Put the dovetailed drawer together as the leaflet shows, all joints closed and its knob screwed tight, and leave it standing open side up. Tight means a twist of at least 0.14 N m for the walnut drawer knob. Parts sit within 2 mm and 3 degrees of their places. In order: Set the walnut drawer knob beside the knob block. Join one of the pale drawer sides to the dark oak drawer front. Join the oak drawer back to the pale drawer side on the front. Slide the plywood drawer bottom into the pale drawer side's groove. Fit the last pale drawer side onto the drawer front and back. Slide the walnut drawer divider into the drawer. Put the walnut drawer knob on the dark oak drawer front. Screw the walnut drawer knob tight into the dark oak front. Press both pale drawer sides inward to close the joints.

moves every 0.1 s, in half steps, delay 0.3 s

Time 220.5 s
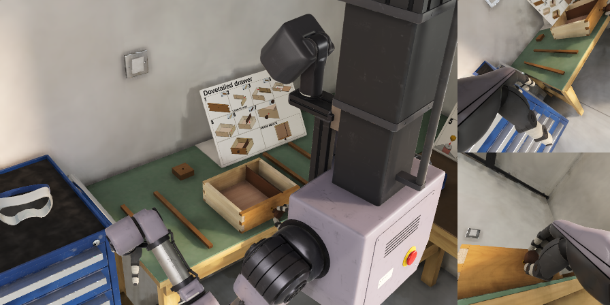C533 R544806629440500580540414530025t514526624i522565626m505565625r488543556l472540551e610778546 L441778541500600500518500402096t515512623i526394624m505394626r484393622l461401605e499772479

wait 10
R499500501
R497500503
R496500504
R496500504
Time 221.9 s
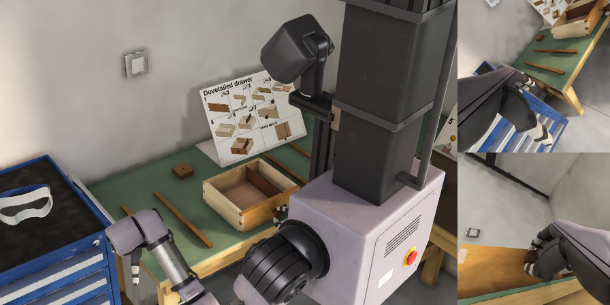C533 R544806629440500580540414530025t514526624i522565626m505565625r488543556l472540551e610778546 L441778541500600500518500402096t515512623i526394624m505394626r484393622l461401605e499772479

R497500506t503515496m500494498
R499500504
R499500504
R497500503
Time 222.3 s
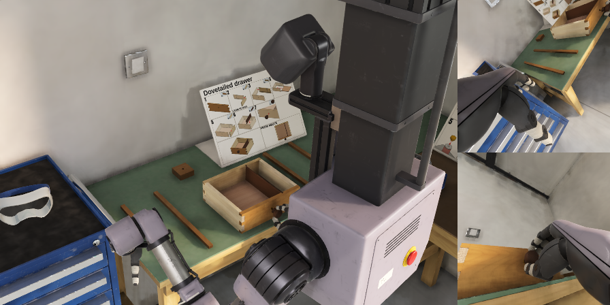C533 R543806630440500580540414530025t514526624i522565626m505565625r488543556l472540551e609778547 L441778541500600500518500402096t515512623i526394624m505394626r484393622l461401605e499772479

R497500503
hold
hold
hold
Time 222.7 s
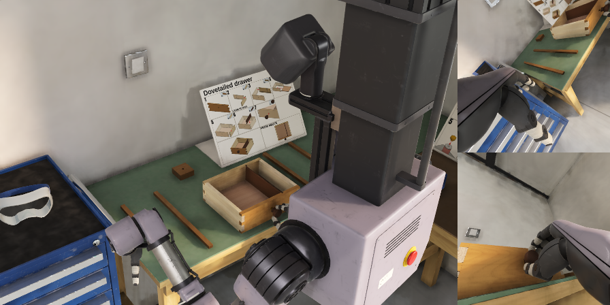C533 R543806631440500580540414530025t516526624i522566626m505565625r488543556l472540551e609778548 L441778541500600500518500402096t515512623i526394624m505394626r484393622l461401605e499772479

hold
hold
hold
hold
hold
Rt501514496
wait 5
R496500504497500503500
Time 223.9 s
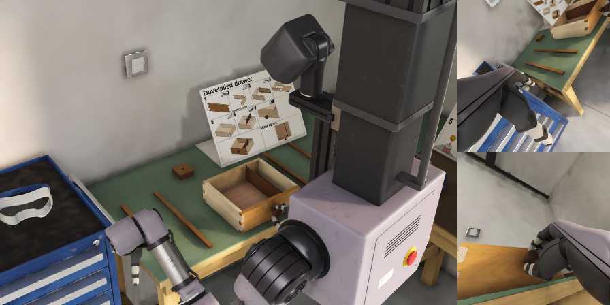C533 R543806631440500580540414530025t515526624i522566626m505565625r488543556l472540551e609778548 L441778541500600500518500402096t515512623i526394624m505394626r484393622l461401605e499772479

R494500506494500506500
R494500506488500514500
R497500503483500522500
R500502500470500538500
R501502499458500555500
R501502499445500570500
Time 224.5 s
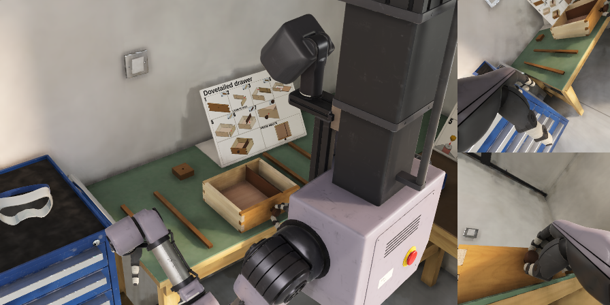C533 R542806632440500580544417533025t515526624i522566626m505565625r488543556l472540551e608778547 L441778541500600500518500402096t515512623i526394624m505394626r484393622l461401605e499772479

R501502499435500582500
R501502499429500591500
R501502499429500591500
R501502499431500589500
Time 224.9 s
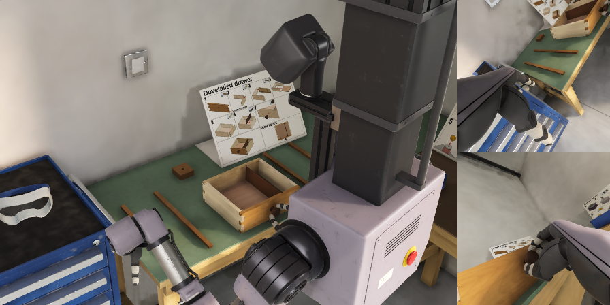C533 R542806632440499580569449552025t515526624i522566626m505565625r488543556l472540551e606780540 L440778541500600500518500402096t515512623i526394624m505394626r484393622l461401605e499772479

R501500499432500585500
R499500499445500570500
R499500499461500549500
R499500499480500525500
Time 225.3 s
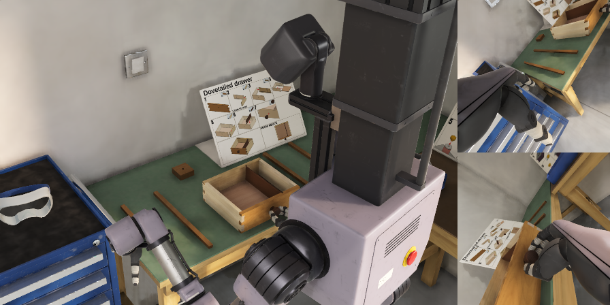C533 R543806632440499580576528558025t515526624i522565626m505565625r488543556l472540551e606780527 L440778541500600500518500402096t515512623i526394624m505394626r484393622l461401605e499772479

hold
hold
hold
hold
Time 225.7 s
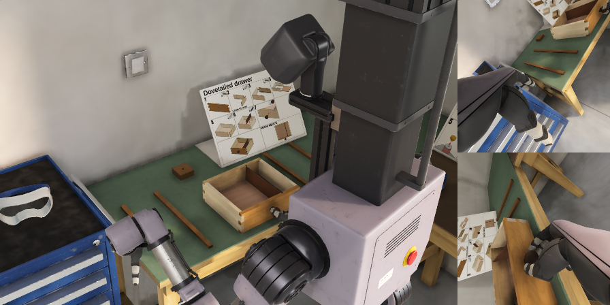C533 R543806632440499580557569544025t515526624i522565626m505565625r488543556l472540551e606780522 L441778541500600500518500402096t515512623i526394624m505394626r484393622l461401605e499772479

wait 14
R500500497501500499500t501508498i500495498m500497499
R501498496501502496500t500501500i500499500m500499500
R501498496503502494500t500499500i500501500m500501500
R500498497504500493500
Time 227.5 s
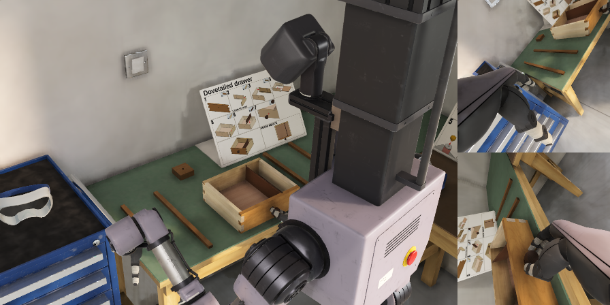C533 R543806632440500580557569544025t515526624i522565626m505565625r488543556l472540551e605780522 L441778541500600500518500402096t515512623i526394624m505394626r484393622l461401605e499772479

R499500499507500490500t500499500i500501500m500501500
R499500501512500486500t500498500
R499500501527500465500t500495500i500504500m500504500
R500500500546500441500i501506499m500506499r500498504l500498504
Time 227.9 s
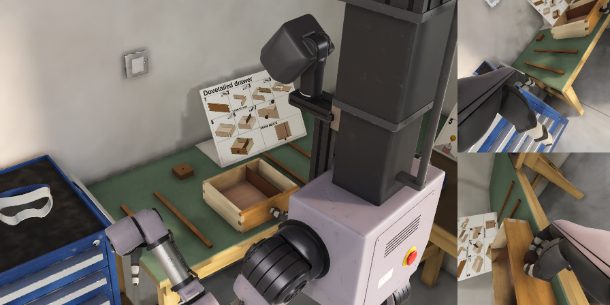C533 R543806631440500580560566545028t515525624i522568626m505567626r488543556l472540551e605780522 L441778541500600500518500402096t515512623i526394624m505394626r484393622l461401605e499772479

R500500500559500423500t500498500i500505499m500505499r500499505l500499504
R500502500565498415500i500502500m500502500r500499505l500499504
R499500501566498413500r500499505l500499505
R499502499568498415500i500499500r500499505
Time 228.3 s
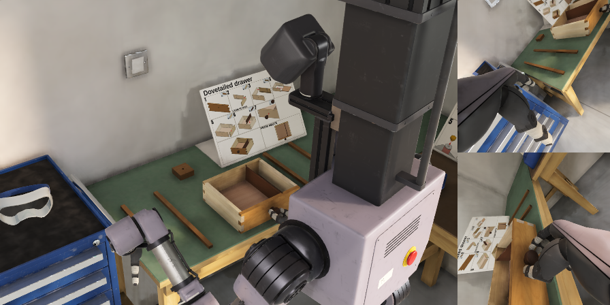C533 R543806631441500581576532556037t515520624i523572625m505572625r488542558l473539553e605780527 L441778541500600500518500402096t515512623i526394624m505394626r484393622l461401605e499772479

R497500500569498413500r500499504
R499500501565498415500t500501500i500497500m500498500l500500502
R501500501553498429500t500504500i500495500m500495500r500499501
R501502501540498447500m500495500
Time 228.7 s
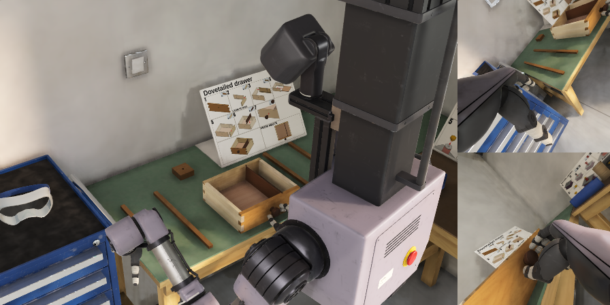C533 R543806631441500581576466556037t515521624i523573626m505573625r489541564l473538558e606780536 L441778541500600500518500402096t515512623i526394624m505394626r484393622l461401605e499772479

R500502500524500471500t500504500i499495500m500495500
Rt500504500i500499500m500495500
Rm500494500
Rt500501500m500500499
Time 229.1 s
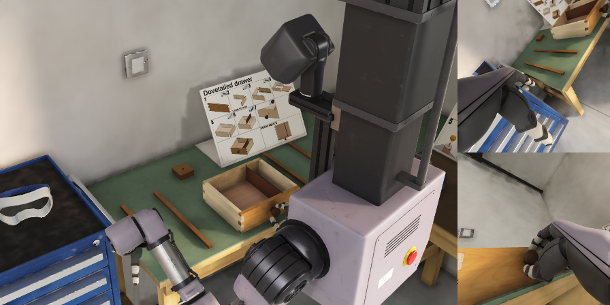C533 R543806631440500580544417533030t515524624i522569625m505569626r489540566l473538560e607778547 L441778541500600500518500402096t515512623i526394624m505394626r484393622l461401605e499772479

Rt501504499i500495499m500497498r500500499l500500499
Rt501510497i499492498m500494497r500500497l500500497
Rt501515496i499490498m500491497
Rr500500497
R499500499497500503500t501508498i499494498m500494498r500500497l500500498
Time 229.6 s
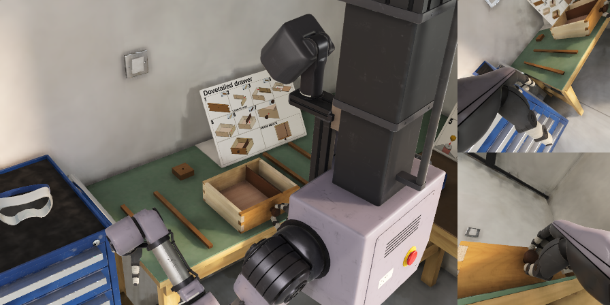C533 R542806631440499580541414530026t515526624i522568625m505567625r489540566l473538559e607778548 L441778541500600500518500402096t515512623i526394624m505394626r484393622l461401605e499772479

R499500499491500511500t501509498i499493498l500500498
R497500497477498528500t502510498r500500497l500500498
R497500497460500550500t502512497m500493498r500501497l500500498
R500500497444500571500t502514496i499492498l500501498
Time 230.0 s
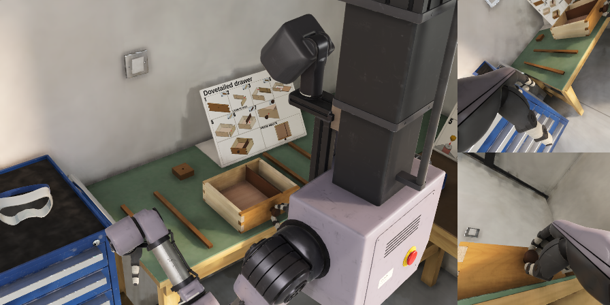C533 R542806631440500580542415531024t514527624i522567625m505565625r489540562l473538556e607778548 L441778541500600500518500402096t515512623i526394624m505394626r484393622l461401605e499772479

R499500499432500588500r500501497l500501498
R500500497426500596500m500493497r500501498l500501498
R500500497426502596500l500501498
R501500499425502598500
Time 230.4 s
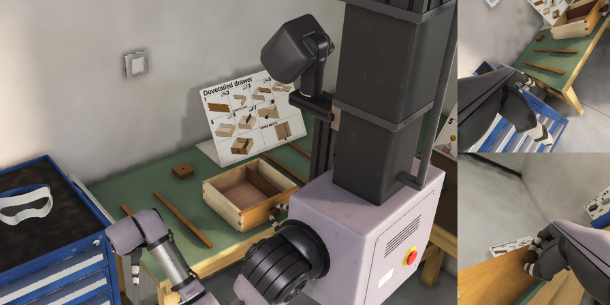C533 R542806631440500580569450552024t514527624i522567625m505565625r488541558l473538554e606779541 L441778541500600500518500402096t515512623i526394624m505394626r484393622l461401605e499772479

R501500499426502594500r500501499l500501499
R501500499429500591500
R503500500435500585500
R503500500441502577500
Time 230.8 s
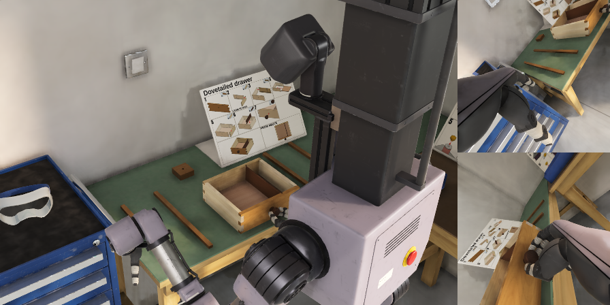C533 R542806631440500580573541554024t514526624i522566625m505565625r488542556l472540551e605780525 L440778541500600500518500402096t515512623i526394624m505394626r484393622l461401605e499772479

R501500501444502574500
R500500500441500577500
R500500500439500578500
R500500500432500585500t504514497
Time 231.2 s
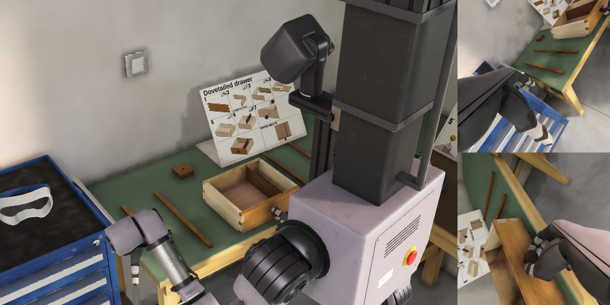C533 R543806631441500580539587529024t514527624i522566625m505565625r488542556l472540551e605779520 L440778541500600500518500402096t515512623i526394624m505394626r484393622l461401605e499772479

R500500500429498588500
R501500501435498582500
R501502501439498578500t502514496m500494498
R501502501447498569500t500506498i500496499m500497499
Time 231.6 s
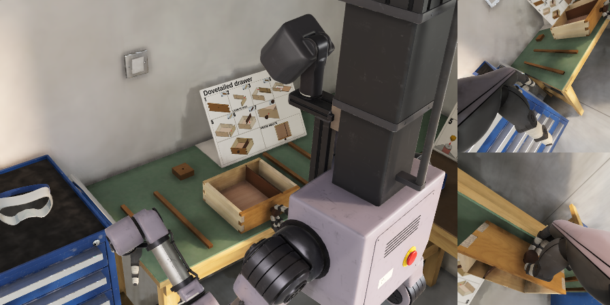C533 R542806631441500581475595482024t515527624i522566625m505565625r488542556l472540551e621778530 L441778541500600500518500402096t515512623i526394624m505394626r484393622l461401605e499772479

R501502501457498553500t499500500i500499500m500501500
R503502503474498531500t500499500i500501500
R503502503491500508500m500501500
R500502500513500482500t501499500i500501500m500501500
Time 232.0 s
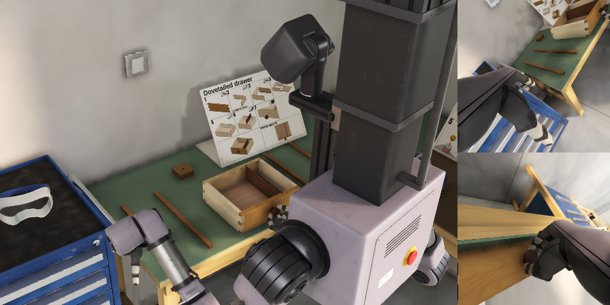C533 R542806631441499580438565455025t515526624i522567625m505565625r488542556l472540551e635774540 L441778541500600500518500402096t515512623i526394624m505394626r484393622l461401605e499772479

R500502500532500458500i500501500m500501500
R500500500545500443500t500496500i500504500m500504500
R500500500555500427500m500503500
R500500500563502416500m500503500r500500501l500500501
